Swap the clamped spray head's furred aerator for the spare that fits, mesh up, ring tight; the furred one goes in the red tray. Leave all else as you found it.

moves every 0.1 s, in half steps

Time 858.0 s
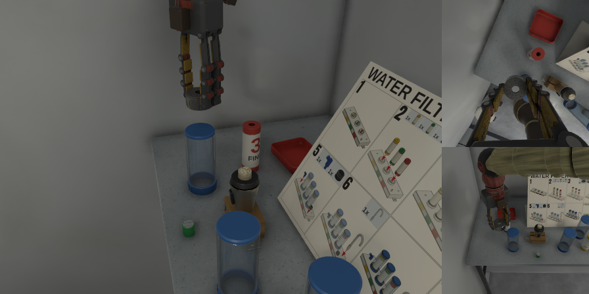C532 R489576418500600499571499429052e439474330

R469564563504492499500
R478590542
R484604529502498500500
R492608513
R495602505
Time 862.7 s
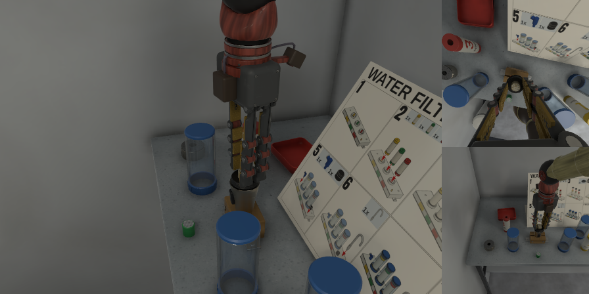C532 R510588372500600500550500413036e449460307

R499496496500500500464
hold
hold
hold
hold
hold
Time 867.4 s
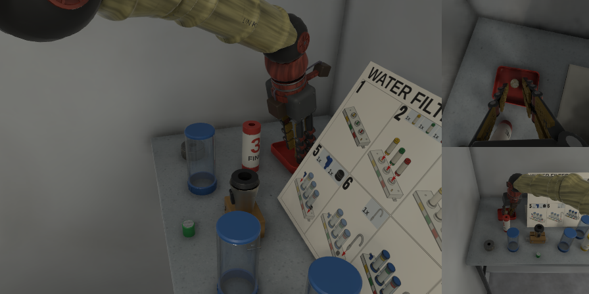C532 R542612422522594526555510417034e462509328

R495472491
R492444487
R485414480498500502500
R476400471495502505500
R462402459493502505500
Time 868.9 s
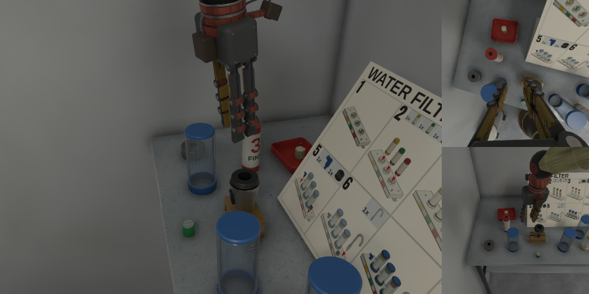C532 R505576385509599511554504416038e441453306

R424524422489500510500
R431544427489500508500
R440560436489498508500
R455580452491500507500
R471588468493500507500
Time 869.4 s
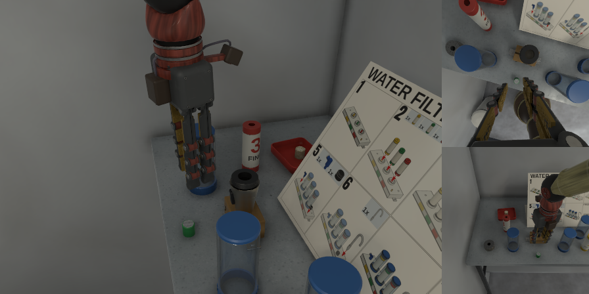C532 R489587369503600503554501416038e437451303

R485578482495500505500
R495556491496500503500
R497526496
hold
R497496496
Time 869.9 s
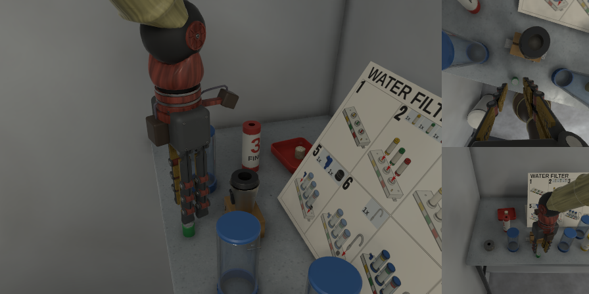C532 R486602366500600500554500416038e440458307

hold
R499500496
R500514498
R500530498
R500540498
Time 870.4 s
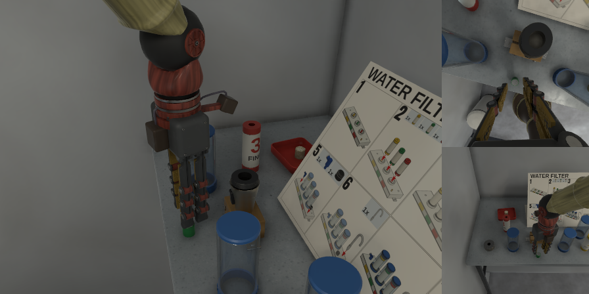C532 R486605366500600500554500416038e441460309

R500536498
R498526498
R498514498
R499504496
hold
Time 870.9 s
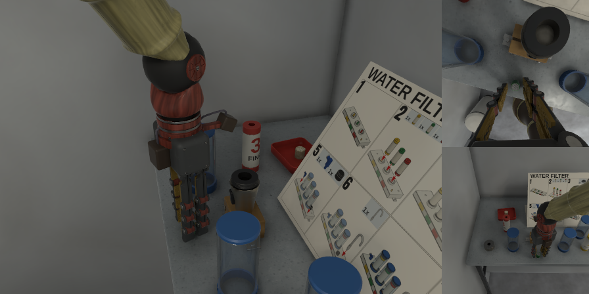C532 R486612366500600500554500416038e442464311

hold
hold
R500496498500500500462
hold
hold
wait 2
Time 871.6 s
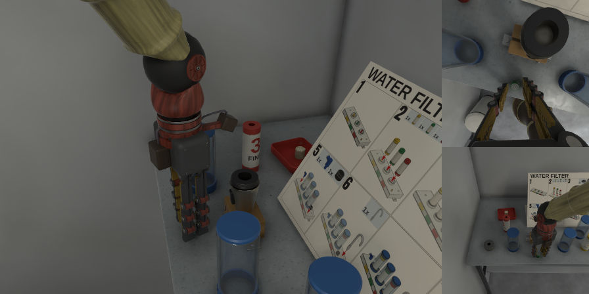C532 R486612366500600500554499416033e442464311

hold
hold
hold
hold
hold
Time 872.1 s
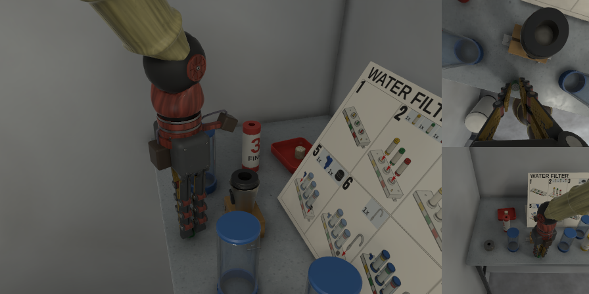C532 R486612366500600500554499416020e442464311

hold
hold
R498484498
R500458498
R502426498
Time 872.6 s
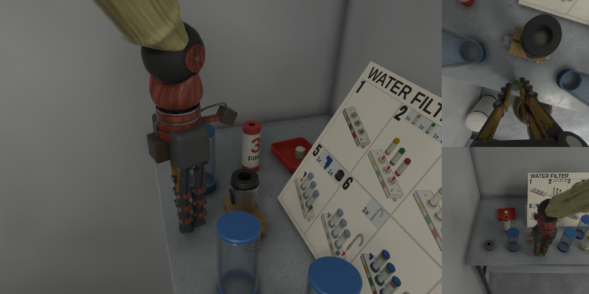C532 R486607366500600500554500416019e441462310

R506400499
R516392500500502502500
R531394504500504502500
R550410509500506502500
R569434514500508500500
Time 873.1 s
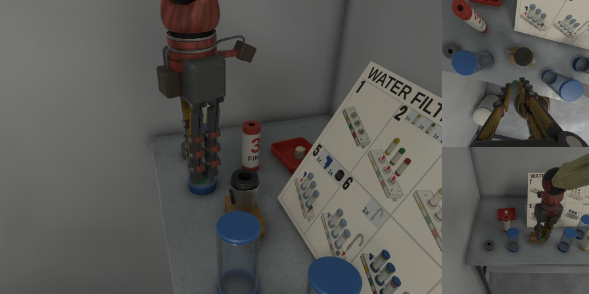C532 R494583368500600501551501414019e439450302

R579462515498510500500
R581484515500508500500
R564500511500506500500
R541512504502504498500
R518514501
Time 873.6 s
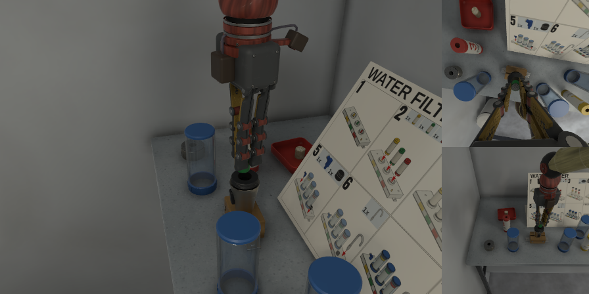C532 R510581371499600500546500411019e447456305

Re507536503
R500498498
Re501528504
hold
hold
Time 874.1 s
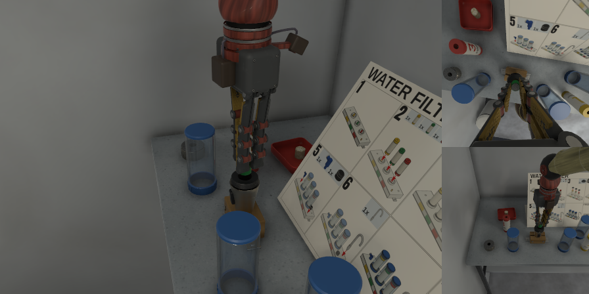C532 R510583371500600500546500411019e447458305

hold
R500502498
R500508498
R500512498
R502510498
R500510498
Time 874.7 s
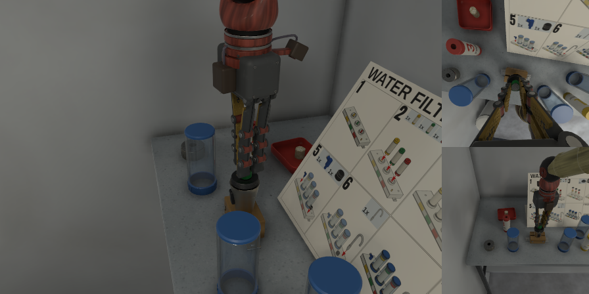C532 R510585372500600500546500411019e448460306

R499510496
R499508496
R499508496
hold
hold
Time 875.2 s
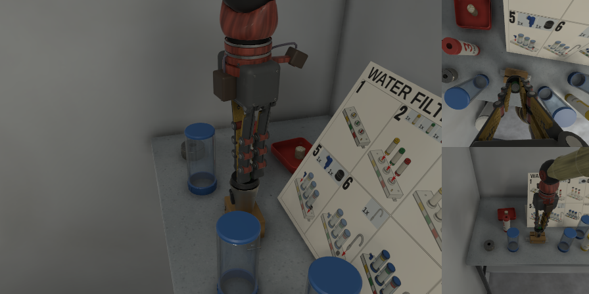C532 R510588371500600500546500411019e449461306

R500500498500500500513
hold
hold
hold
hold
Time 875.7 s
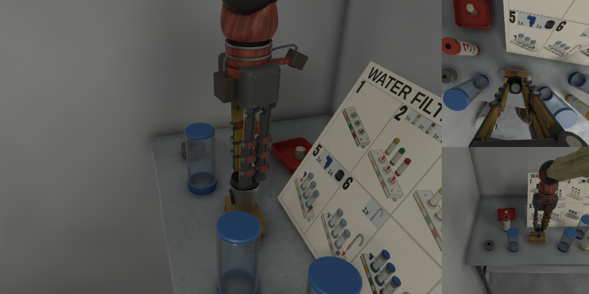C532 R511589372500600500546500411033e449461306

hold
R497492496500500500539
R497474496
R498454500
R492442513500498500500
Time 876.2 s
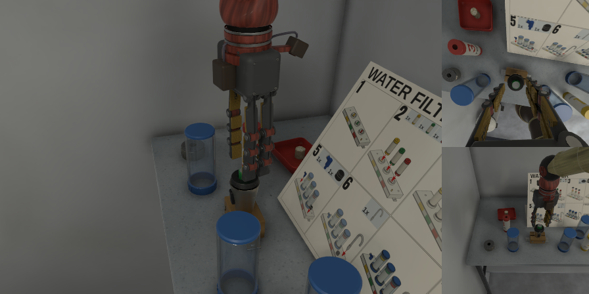C532 R510584372500600500546500411051e448459305

R482446529500494500500
R470456559500488500500
R461470582500484500500
R455484593500482502500
R453490596500482502500
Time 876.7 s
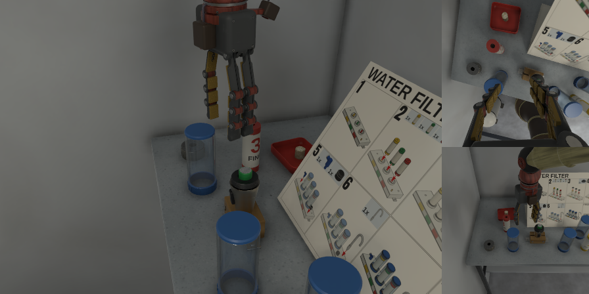C532 R502575391500600500556500417072e444460313

R455490593502482500500
R455490593502482500500
R453492594502484500500
R453496592502484500500
R458508585502486500500
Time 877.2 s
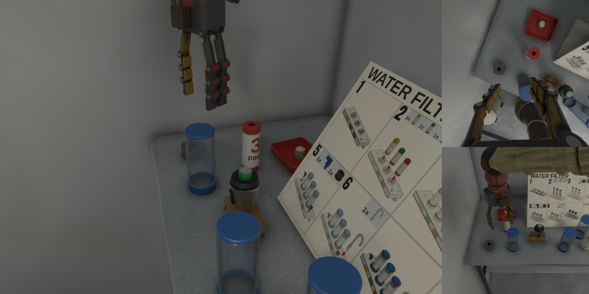C532 R490574416500600500568499427072e439471327

R463522576502488502500
R470550561502490502500
R478574546502492500500
R484592529502494500500
R490594514502496500500
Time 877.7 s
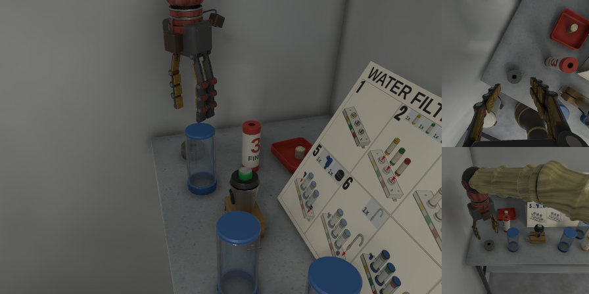C532 R485589429500600499573499432072e438489339

R496578503
R500554498502498500500
R499526496
hold
hold
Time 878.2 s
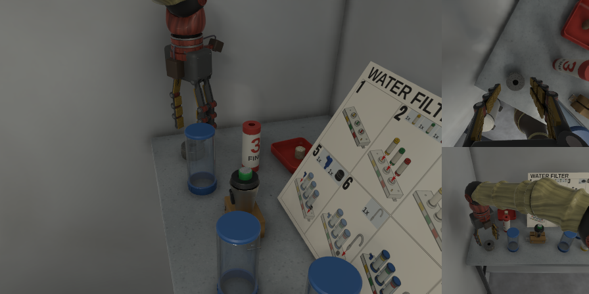C532 R484602430500600500574500433072e439497341

hold
R499520496
R499542496
R497554494
R499542496
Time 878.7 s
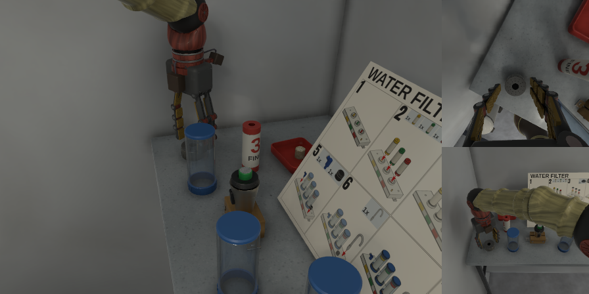C532 R484611430500600499574500433072e439502342

R497530494
R499518494
Re500536502
R499500496
hold
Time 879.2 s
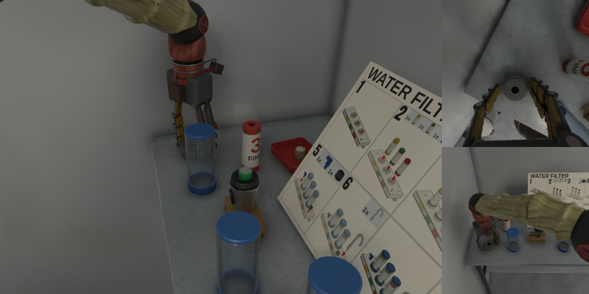C532 R484615430500600500574500433072e440506342

R497496496
R497494496502500500460
R497494496502500500460
R499494496500500500460
R499496496
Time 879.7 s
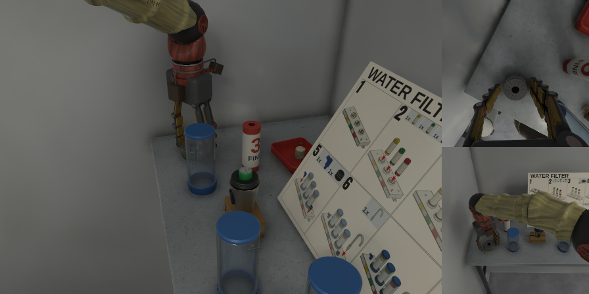C532 R484615430500600500574500433070e439505342

hold
R499496496500500500460
R499494494500500500460
R499494494502500500460
R497494496502500500490
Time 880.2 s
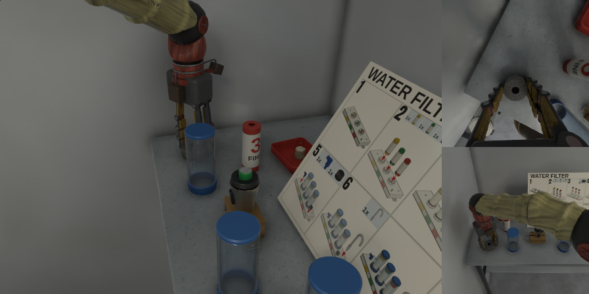C532 R484615430500600500574500433052e439505342

R497494496500500500490
R499492496500500500490
R499472496
R499444494
R501412492
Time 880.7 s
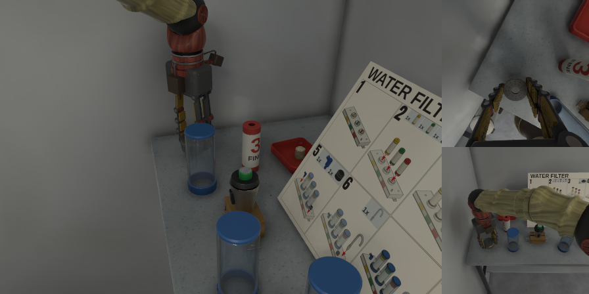C532 R484608430500600501574500433052e439501341

R502396486
R505388481
R510392472498502500500
R516398459498504500500
R523404446498506500500
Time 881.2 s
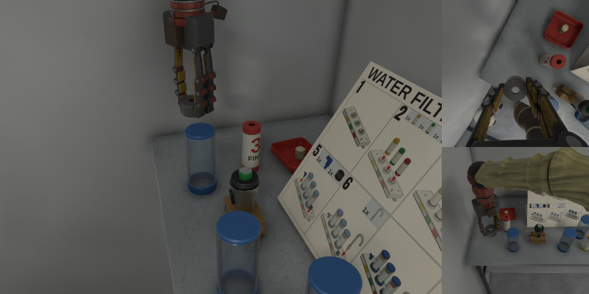C532 R486584425500600501573500432052e438482335

R530420429500508500500
R536438416500510500500
R541466403498512502500
R544484401498512502500
R544504401498512500500
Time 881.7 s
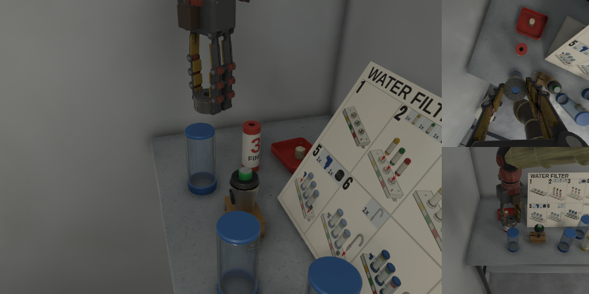C532 R497572401500600501566501425052e441464320

R544512401498514498500
R544518401498514498500
R542518401500514500500
R539520407500514500500
R535522418498512500500
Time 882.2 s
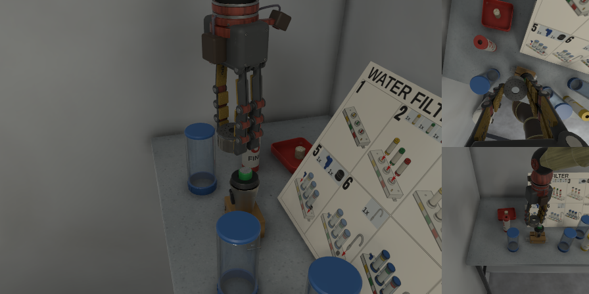C532 R507577377500600501557501418052e445457308

R526524442498508500500
R515524465
R504514485500502498500
Re505520503
hold
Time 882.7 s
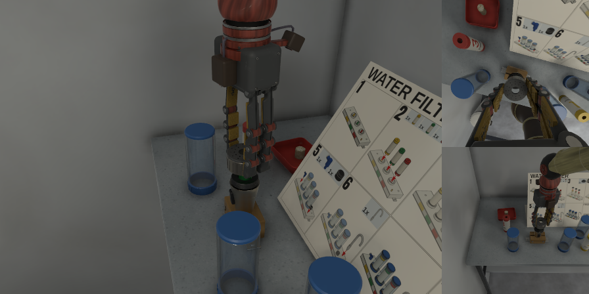C532 R510582371500600500554500416052e447458305

R499494496
R501498496
R504508497
R504518499
R502522500
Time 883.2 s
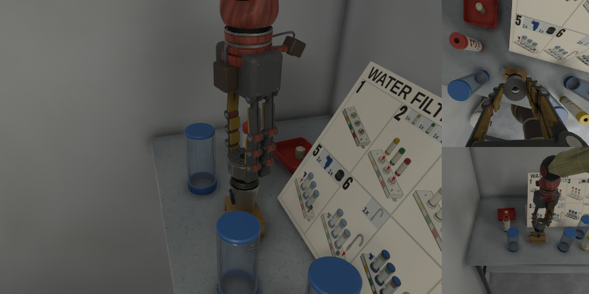C532 R510584371500600500554500416052e448459305

R502520500
R500516498
R499514496
hold
hold
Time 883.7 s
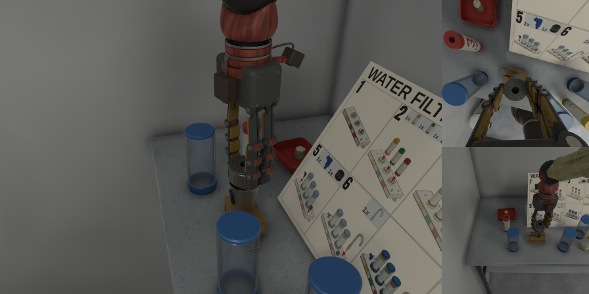C532 R511588372500600500554500416052e449462306

R499502496500550500500
R499502496500600500500
R499502496500624502500
R499502496500626502500
R499502496500626502500
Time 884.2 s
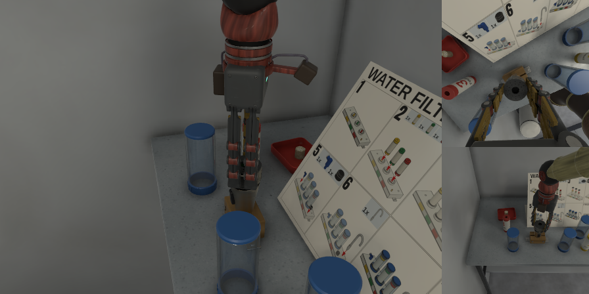C532 R511588371500600500469500405052e449462307

R499502496502626502500
R500502498502626502500
R500502498500626502500
R500502498500626500500
R500502498500628502500
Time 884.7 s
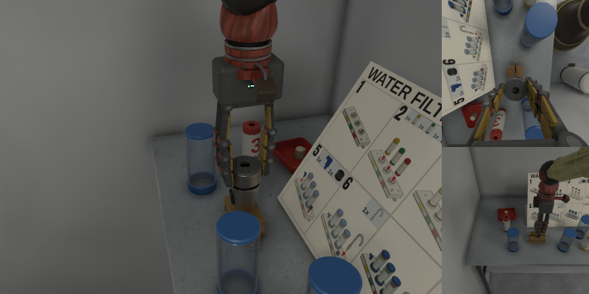C532 R511589371500600500401500486052e449462307

R500502500502628502500
R502502500502626500500
R502502500502626500500
R502502500502626502500
R502502500502626502500
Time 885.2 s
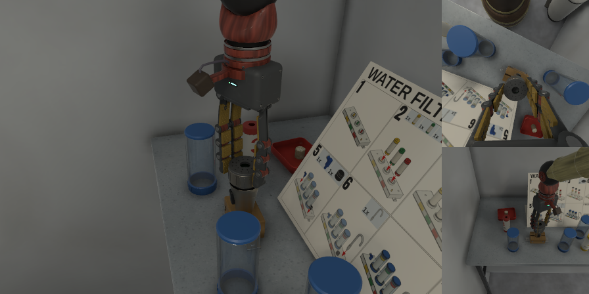C532 R510589371500600500435500576052e449462307

R502502500502626500500
R504502499502626500500
R504502497502628500500
R504502497502628500500
R504502497502626500500
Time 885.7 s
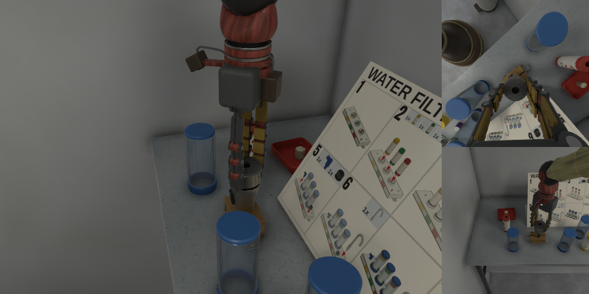C532 R510589372500600500550500587052e450462307

R504502497502626500500
R504502497500626500500
R504502497500626500500
R503502495500626500500
R503502495500626500500
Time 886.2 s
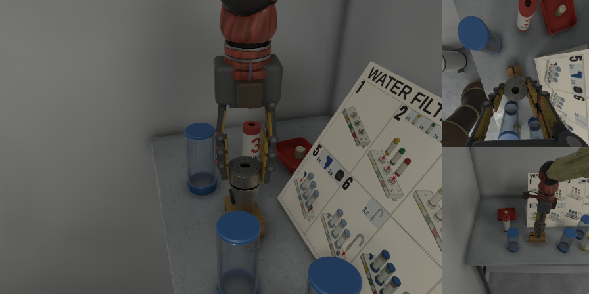C532 R510589372500600500600500494052e450461307

R501502496500618500500
R501502496500578500500
hold
R501502496500506500500
hold
R501502496500500500511
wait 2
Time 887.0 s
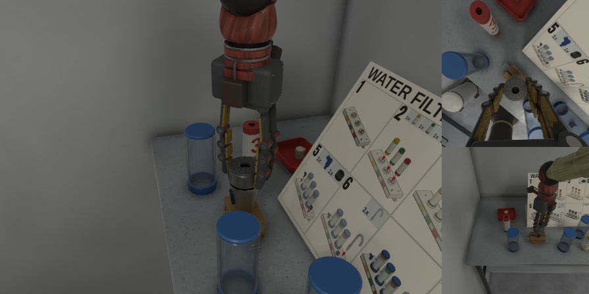C532 R510589372500600500587500451052e449461307

hold
hold
hold
hold
hold
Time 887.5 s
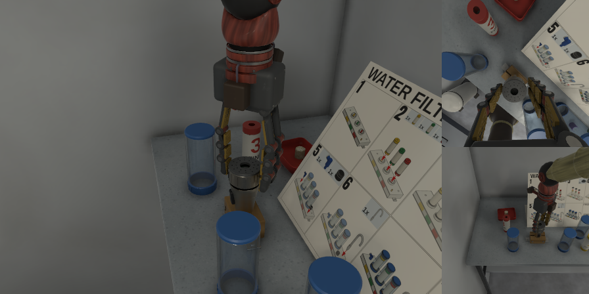C532 R511590372500600500587500451063e450461307

R497494496500494500500
R499492496500456500500
R499488496500414500500
R497488496500390500500
R497492496500386500500
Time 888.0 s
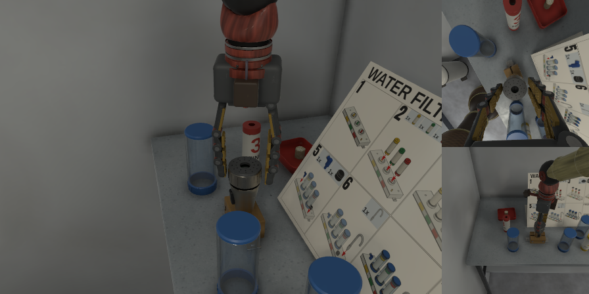C532 R511588371500600500600500499063e449460307

R499496496500386500500
R499498496500386500500
R500498498500386500500
R500496498500386500500
R500496498502386500500
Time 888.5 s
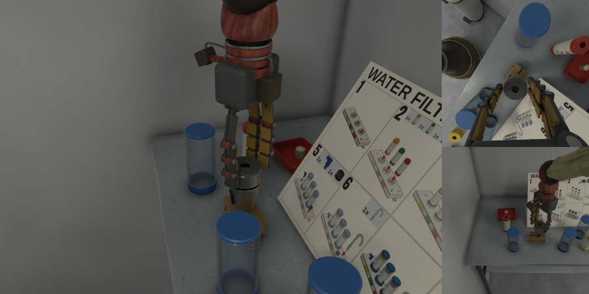C532 R511588371500600500553500585063e449460307

R499496496502386498500
R499496496500386498500
R499496496500386498500
R499498496500386500500
R499498496500386500500
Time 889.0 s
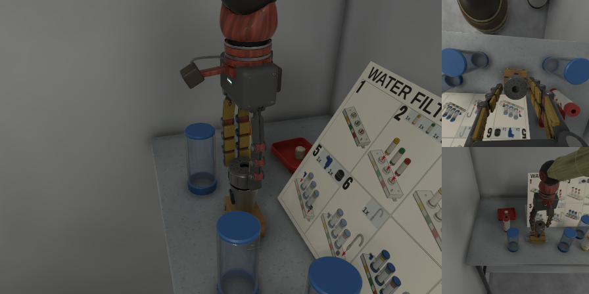C532 R511588371500600500465500594063e449460307

R500496498500386500500
R500496498500386498500
R499496496500386498500
R497496496500386498500
R498496498500388500500
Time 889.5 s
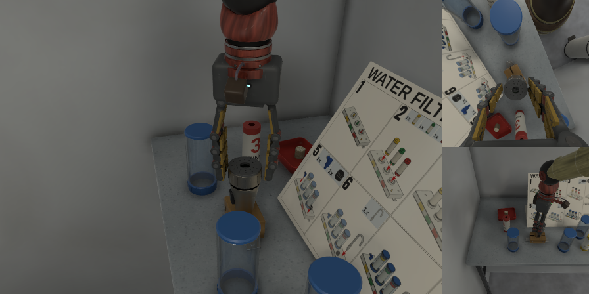C532 R511588371500600500400500509063e449460307

R500496498500388500500
R500496498500386500500
R499496496502392498460
R499496496502432500460
R499496496500474500460
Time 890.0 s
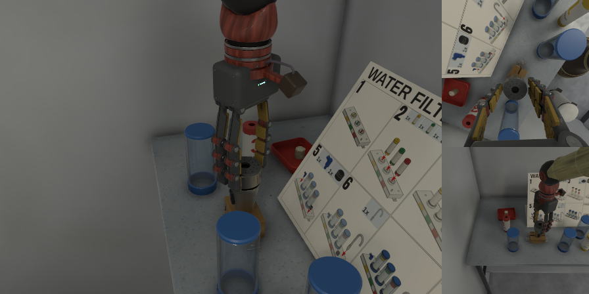C532 R510588371500600500431500428063e449460307

R500496498500496500500
R500496498500500500460
R499496496500500500460
R499496496500500500490
R499496496500500500490
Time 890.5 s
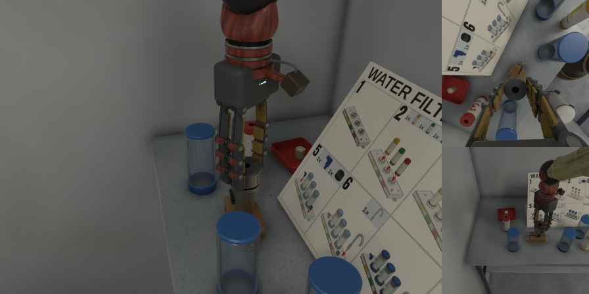C532 R511588371500600500432500427052e449460307

R499496496500508500490
R499496496500550500500
R499496496500596500500
R500496498500620500500
R500496498500624502500
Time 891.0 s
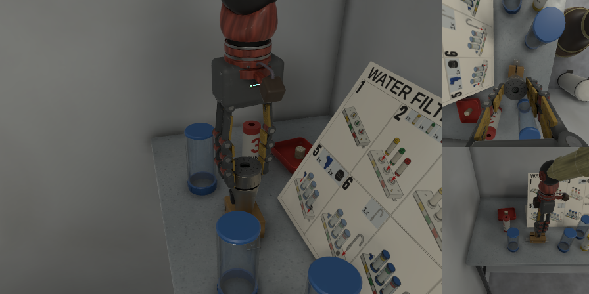C532 R510588371500600500403500474052e449460307

R500496498500626502500
R500496498500626502500
R500496498502626502500
R502496498502626502500
R502496498502626502500
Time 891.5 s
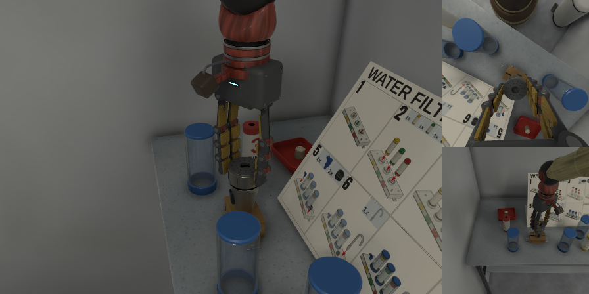C532 R510589371500600500434501576052e449460307

R501496496502626502500
R501496496502626502500
R501496496502626502500
R501496496502626500500
R501496496502626500500
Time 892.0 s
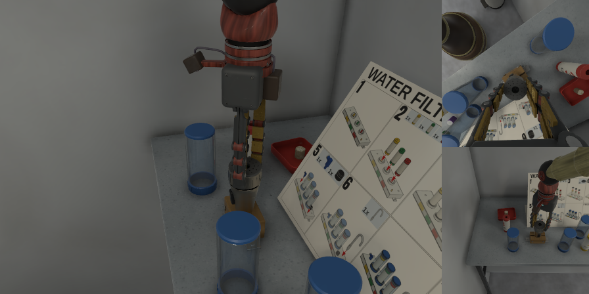C532 R510589372500600500540501592052e450460307

R501496496502626500500
R501496494500626500500
R501496494500626500500
R501496494500624500500
R501496494500624500500
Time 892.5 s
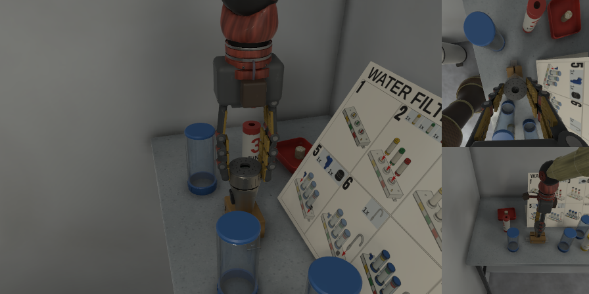C532 R510589372500600500600500505052e450460307

R499496494500618500500
R499496494500576500500
R499496494500530500500
Re500534500
Re500534500
